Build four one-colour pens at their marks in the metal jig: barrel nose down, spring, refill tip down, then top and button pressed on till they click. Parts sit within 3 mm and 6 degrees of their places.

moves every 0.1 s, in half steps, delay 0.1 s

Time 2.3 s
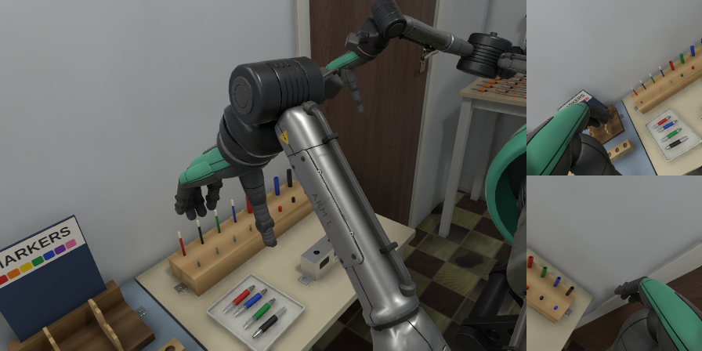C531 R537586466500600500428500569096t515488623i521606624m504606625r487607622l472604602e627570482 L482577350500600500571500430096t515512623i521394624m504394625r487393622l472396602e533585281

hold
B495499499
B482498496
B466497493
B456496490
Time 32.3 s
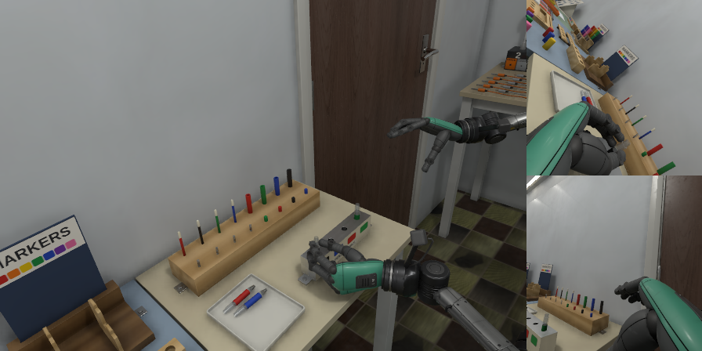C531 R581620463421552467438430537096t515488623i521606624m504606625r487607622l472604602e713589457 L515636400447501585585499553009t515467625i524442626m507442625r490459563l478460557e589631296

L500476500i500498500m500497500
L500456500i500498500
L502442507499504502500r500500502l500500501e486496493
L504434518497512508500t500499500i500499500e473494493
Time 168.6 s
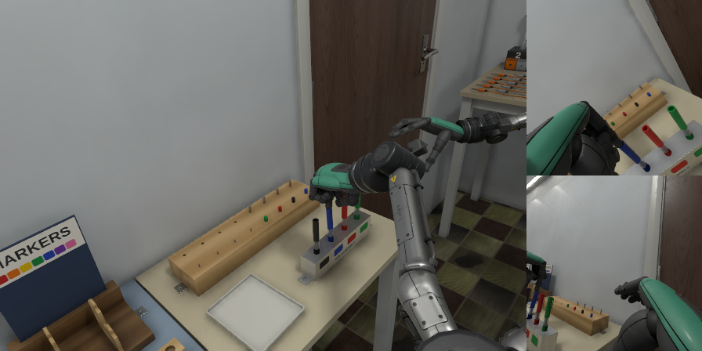C531 R582620462421552467438430537096t515488623i521606624m504606625r487607622l472604602e713589457 L524618411484596521560527425000t521456580i517448626m506456574r490460566l478461560e536594298

L497524501i501505498
L496508501i501507498
L498496499i501506498
L497486497
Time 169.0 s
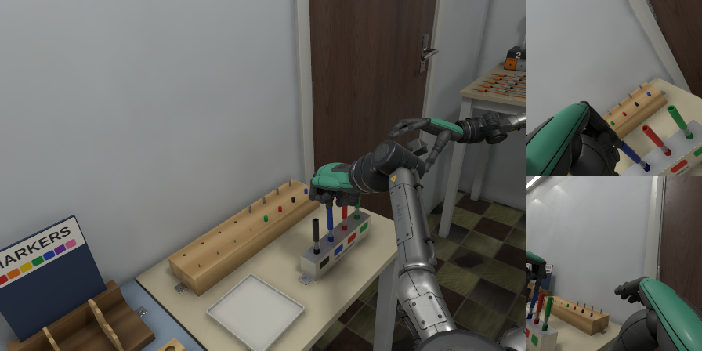C531 R582620463421552467438430537096t515488623i521606624m504606625r487607622l472604602e713589457 L523618410485597520560525424000t521456580i517452625m506456574r490460566l478461560e535594299

L483480483i501504499
L465484467i500499500
L458500458
L459512460i499497501
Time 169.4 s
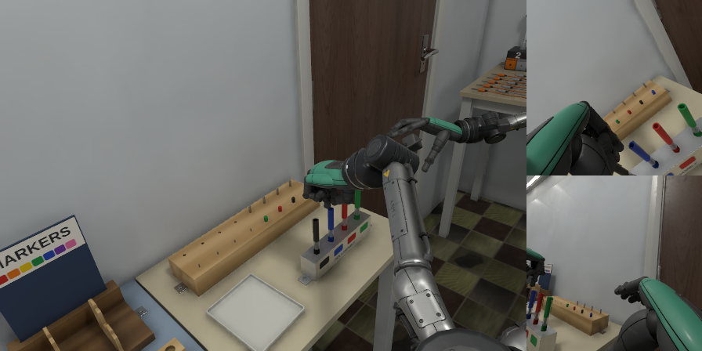C531 R582620463421552467438430537096t515488623i521606624m504606625r487607622l472604602e713589457 L520616407485597519561524424000t521456580i518456623m506456574r490460566l478461560e535590295

L474516476
L492516493
L499516502
L504524501
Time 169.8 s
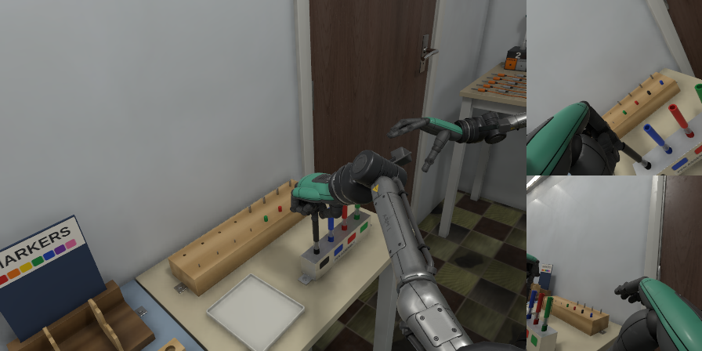C531 R582620463421552467438430537096t515488623i521606624m504606625r487607622l472604602e713589457 L514618402485597519560524424000t521456580i517452624m506456574r490460566l478461560e536585288

L502532501
L501538498i500502499
L501538498i500502499
L501536498
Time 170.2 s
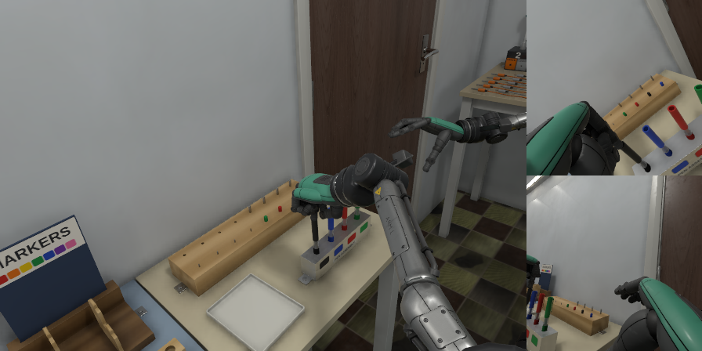C531 R582620463421552467438430537096t515488623i521606624m504606625r487607622l472604602e713589457 L514618402484596521560527425000t521456580i517450625m506456574r490460566l478461560e536586288

L498524499
L499510497
L498496499i501504499
L500484500i501504499
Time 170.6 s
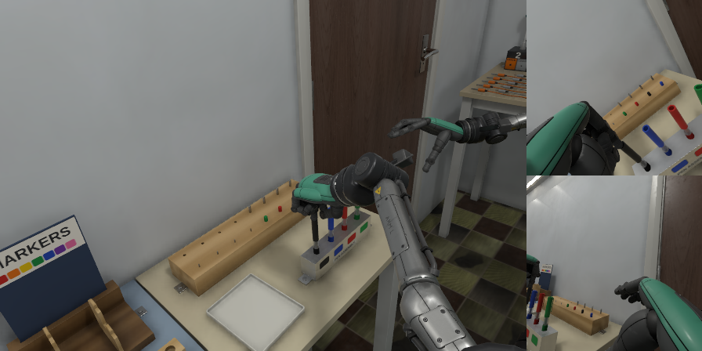C531 R582620463421552467438430537096t515488623i521606624m504606625r487607622l472604602e713589457 L514618402484597520560525424000t521456580i517450625m506456574r490460566l478461560e536586288

L502472501
L503466499i499500500
L503468499
L500474500i500498501
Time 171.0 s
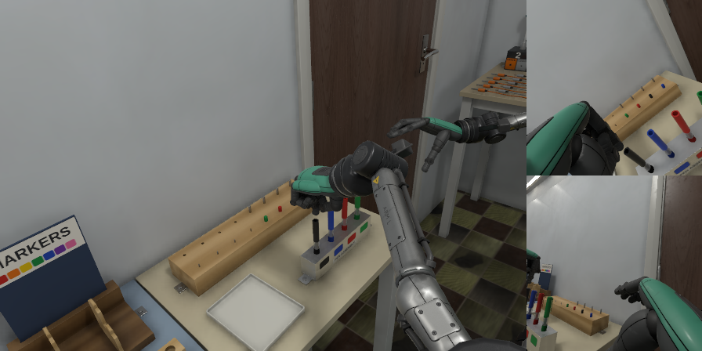C531 R581620463421552467438430537096t515488623i521606624m504606625r487607622l472604602e713589457 L514614402485597519561524424000t521456580i518454624m506456574r490460566l478461560e535585289

L499484502
hold
hold
L501500498
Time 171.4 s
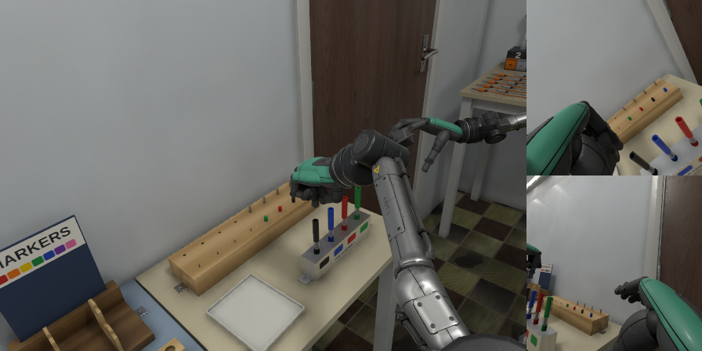C531 R581620463421552467438430537096t515488623i521606624m504606625r487607622l472604602e713589457 L514610402485597519561524424000t521456580i518453624m506456574r490460566l478461560e535584290

hold
Lt500500508i499491503m500500504
Lt498508529i499472505m499496522
Lt496532542i501455502m499473543
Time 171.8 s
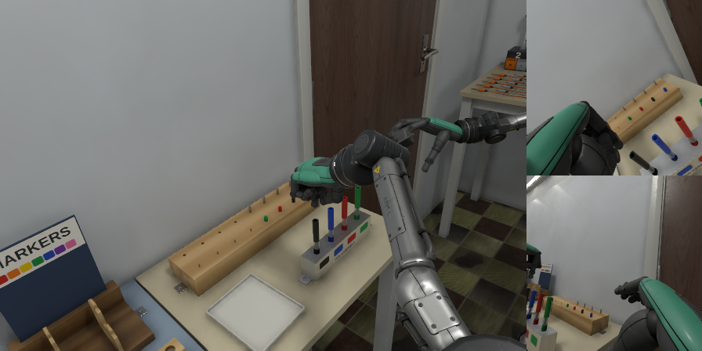C531 R581620463421552467438430537096t515488623i521606624m504606625r487607622l472604602e713589457 L514610402485597519561524424000t521456585i517448626m506457577r490460566l478461560e535584290

Lt495549533i506453498m500448544l501500500
Lt497546514i506467495m501445526
Lt499528501i505482496m501466507
Lt500512498m501483500
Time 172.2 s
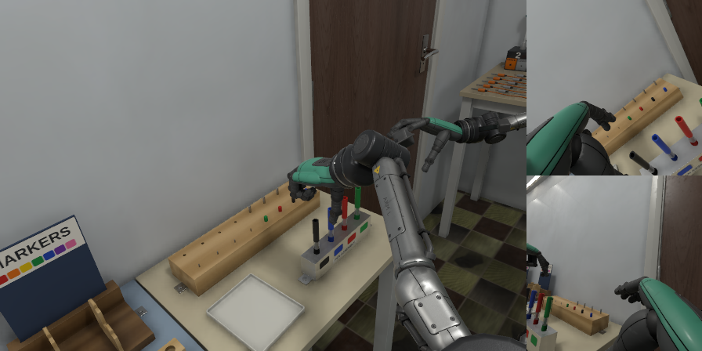C531 R581620463421552467438430537096t515488623i521606624m504606625r487607622l472604602e713589457 L514610402485597519561524424088t515505625i522399626m506404626r490460566l478461560e535584290

hold
hold
Lm500499500
hold
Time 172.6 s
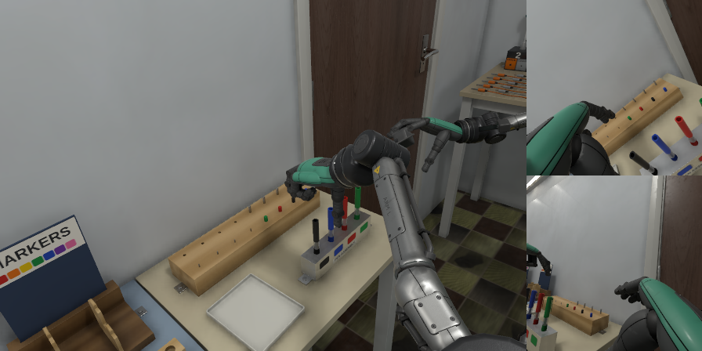C531 R581620463421552467438430537096t515488623i521606624m504606625r487607622l472604602e713589457 L514610402485597519561524424096t516512623i524395625m506394625r490460566l478461560e535584290

Lt499493502i500503501m500502500
L498496506t500487502i500508501m500508500
L497494514t500484501i500512501m500512500
L498492518498500499500m500512500
L500492519t500492499i500504498m500512500
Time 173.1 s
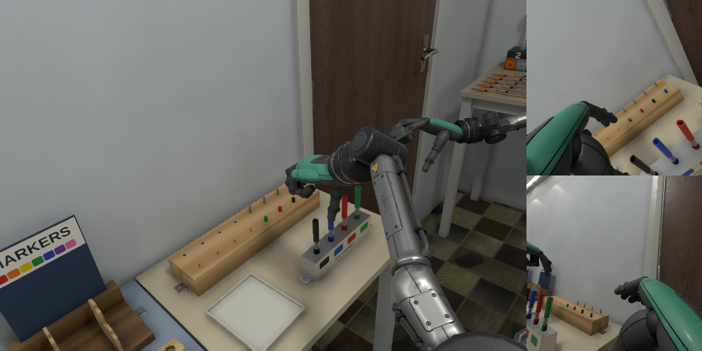C531 R581620463421552467438430537096t515488623i521606624m504606625r487607622l472604602e713589457 L514609403485597519561524424077t515497625i523407627m506403625r490460566l478461560e535585291

L497500527498502499500t500490500i500506499m500512500
L494508534496502499500t500486500i500510500m500512500
L494514540t500487500i500511500m500512500
L495516543497502497500t500490500i500511500m500512500
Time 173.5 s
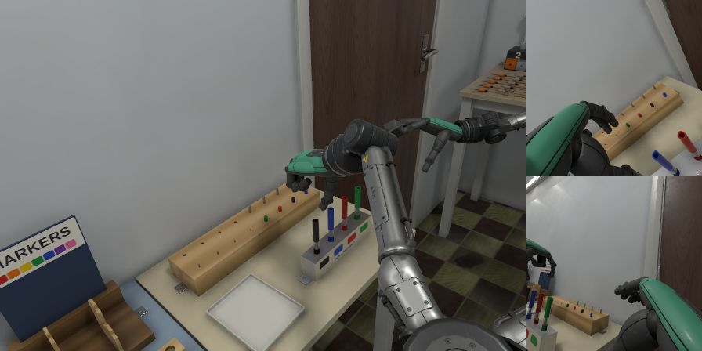C531 R582620463421552467438430537096t515488623i521606624m504606625r487607622l472604602e713589457 L513610410487598516560521423052t515484625i523416626m506418626r490460566l478461560e533590299

L495518543497502497500t500491500i500511500m500512500
L494518542t500491500i500512500m500512500e497512545
L494520542498500499500t500496500i500513500m500506500
L494520542497502497500t500497500i500506500m500505500
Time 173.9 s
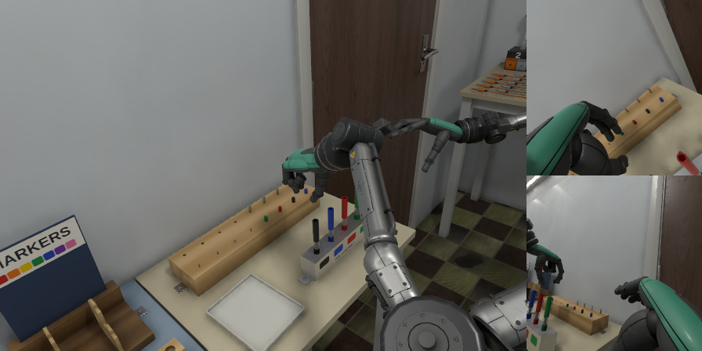C531 R581620463421552467438430537096t515488623i521606624m504606625r487607622l472604602e713589457 L512614420489598514560518422024t515472625i524432626m506434626r490460566l478461560e532595312

L493522544497502497500t500500499m500502499
L493522544496502499500t500498499i500500499m500502499r500500499l501499499
L494522542t500501500i500502500r500500501l501500500
L494522542498500499500t500499500i500502500r500500499l500500499
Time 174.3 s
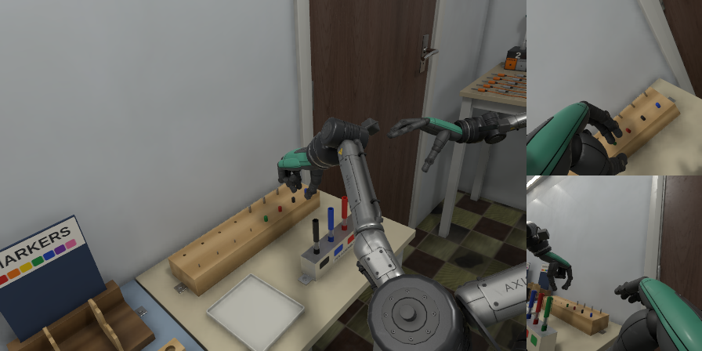C531 R581620463421552467438430537096t515488623i521606624m504606625r487607622l472604602e713589457 L510619428491599512559515421020t515471624i523435625m506437625r490460566l479461559e533597319

L494522542497500497500l500500499
L494522542497502497500t500499500
L494522542496502499500
L494524542m500501500
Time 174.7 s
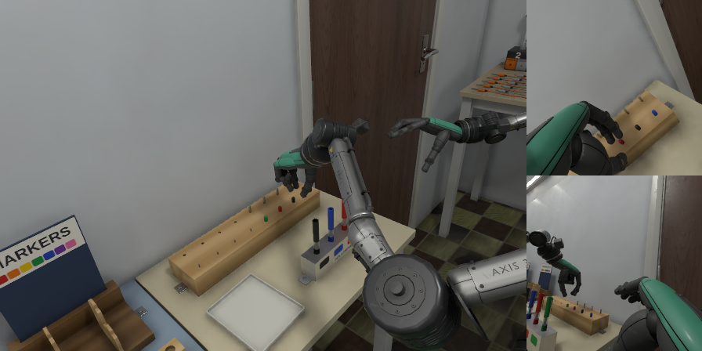C531 R581620463421552467438430537096t515488623i521606624m504606625r487607622l472604602e713589457 L508624437493599509559512420019t515471624i523436626m506437625r490460565l479461559e534598329

L496524541498500499500
L496524537499502497500
L496524530499502497500i500501499m500499500r500500501l500500501
L496528524t500499500
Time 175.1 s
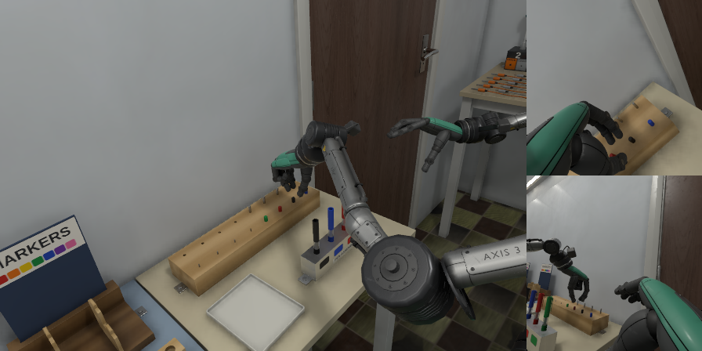C531 R582620463421552467438430537096t515488623i521606624m504606625r487607622l472604602e713589457 L507629446495600507558509419019t515471624i523436626m506438625r490460565l479461559e536599338

L496528522498500499500i500501500r500500499l501500500
L497526520r500500499
L498520512l500500499
L499516504
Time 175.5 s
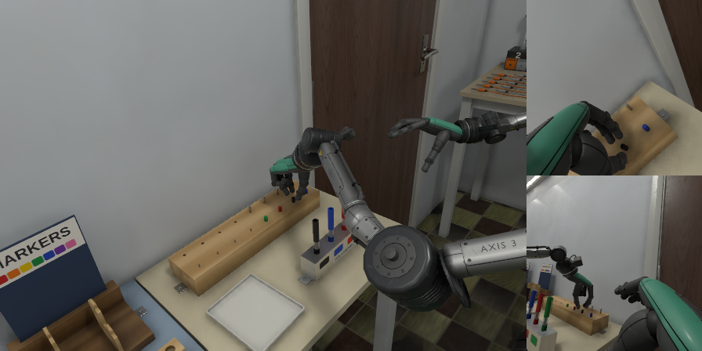C531 R581620463421552467438430537096t515488623i521606624m504606625r487607622l472604602e713589457 L506635450495600506558508419018t515470624i523438625m506436625r490460565l479461559e538599344

L500516500i500499500r500500501l500500501
L500514500
L500508500
Lr500500501
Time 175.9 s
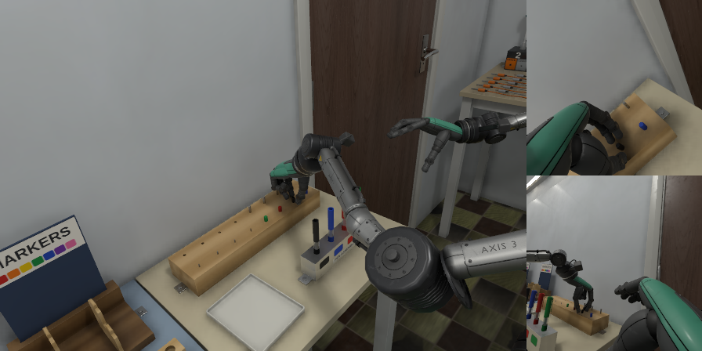C531 R581620463421552467438430537096t515488623i521606624m504606625r487607622l472604602e713589457 L506638451495600506558508419018t515470624i523437625m506436625r490460565l479461560e539600344

hold
L501500498
Lt500499500i500502500m500501500
Lt500496500i500505500m500504500
hold
Lt499496500i500505500m500504500
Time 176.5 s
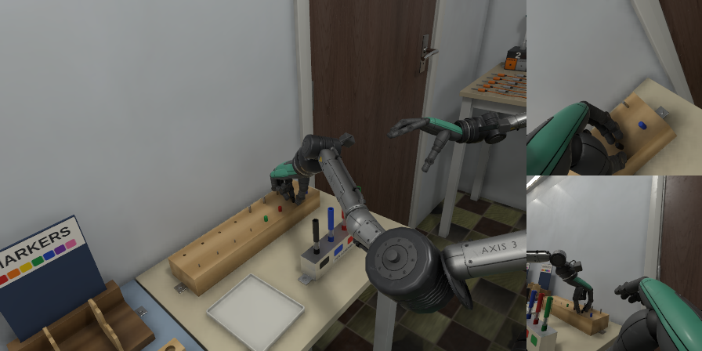C531 R582620463421552467438430537096t515488623i521606624m504606625r487607622l472604602e713589457 L506638450495600506558508419015t516469624i523439625m506438625r490460566l479461560e539601344

Lt499497500i500505500m500504500
Lt500497500i500505500m500504500
Lt500496500i500505500m500504500
Lt500496500i500505499m500504500
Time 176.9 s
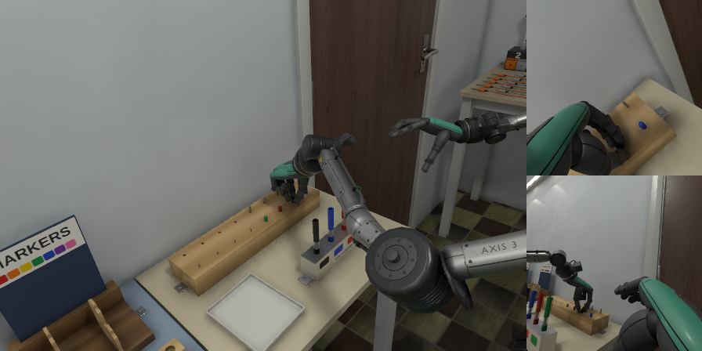C531 R581620463421552467438430537096t515488623i521606624m504606625r487607622l472604602e713589457 L506638450495600506558508419005t515464624i524445626m506443625r490460566l479461560e539601344

Lt500501500i500500499m500504500
Lm500504500
Lt500498500i499502500m500499500r500500499
L502496501t500497499l500500499
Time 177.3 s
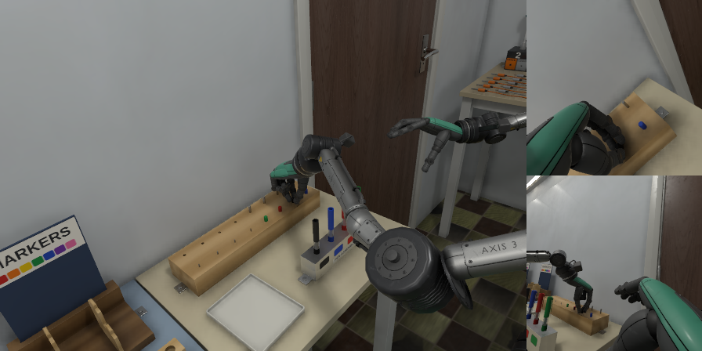C531 R582620463421552467438430537096t515488623i521606624m504606625r487607622l472604602e713589457 L506638450495600506558508419003t515465624i524446625m506447625r490460566l479461560e539601344

L502492501
L500488500i500502499m500500499r500500499
L500484500i500502499
L500480500
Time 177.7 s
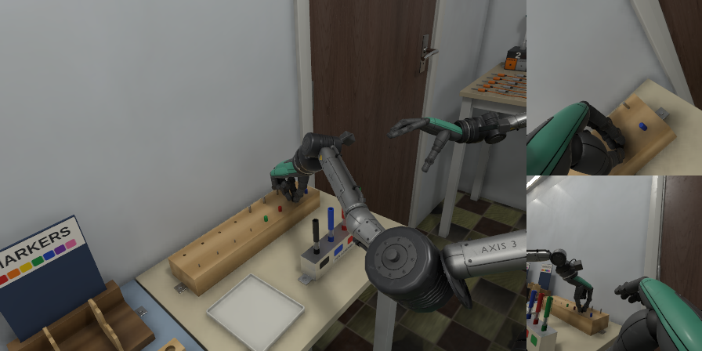C531 R581620463421552467438430537096t515488623i521606624m504606625r487607622l472604602e713589457 L506637451495600506558508419002t515463624i524447626m506445625r490460565l478461559e539600344

L501478498
L501468492500502500500
L502458482
L506452458500506500500e478484460
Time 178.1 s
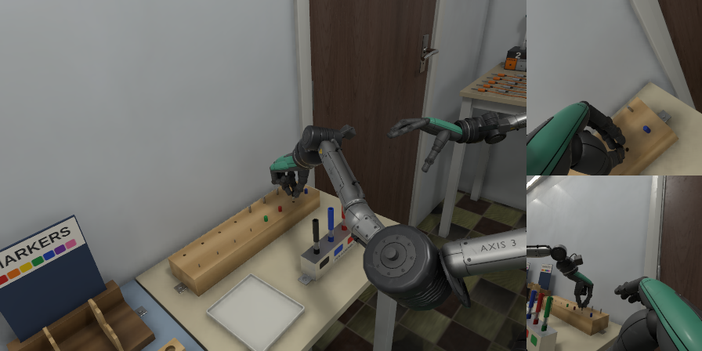C531 R581620463421552467438430537096t515488623i521606624m504606625r487607622l472604602e713589457 L507631450495600507557508418002t515463624i524447626m506445624r490460565l478461559e537598343

L511450434498510499500
L510454417498512499500
L512458413498514499500
L514460412499514497500
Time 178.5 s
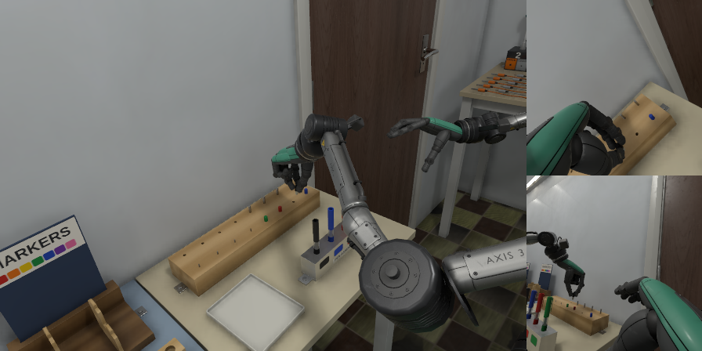C531 R581620463421552467438430537096t515488623i521606624m504606625r487607622l472604602e713589457 L509621435495600506551508415002t515463624i524447626m506445624r490460565l478461559e532596327

L514462412499512497500
L512464411498512499500
L512464411498514499500
L513472414499514497500
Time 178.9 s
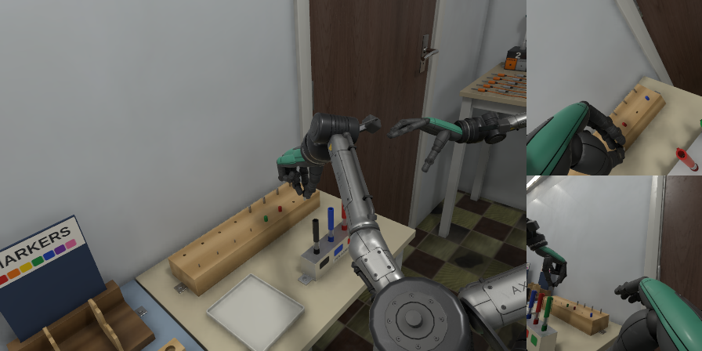C531 R581620463421552467438430537096t515488623i521606624m504606625r487607622l472604602e713589457 L512614419496600506544508411002t515463624i524447626m506445624r490460565l478461559e531593313

L511484421499512497500
L508502446498508499500
L504516472
L501516492
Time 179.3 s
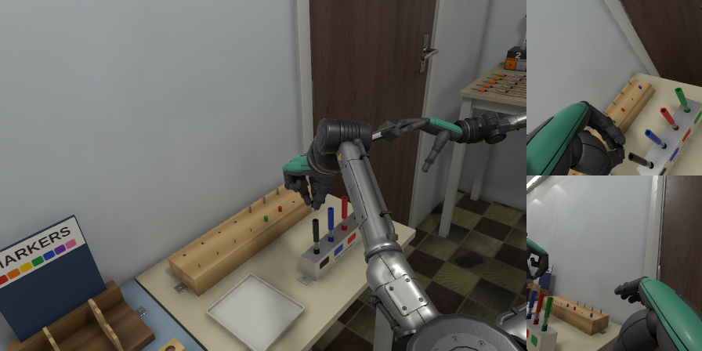C531 R582620463421552467438430537096t515488623i521606624m504606625r487607622l472604602e713589457 L515610403496600506537507407002t515463624i524447626m506445624r490460565l478461559e533586296

hold
L500500500
hold
hold
L500502500503502497500
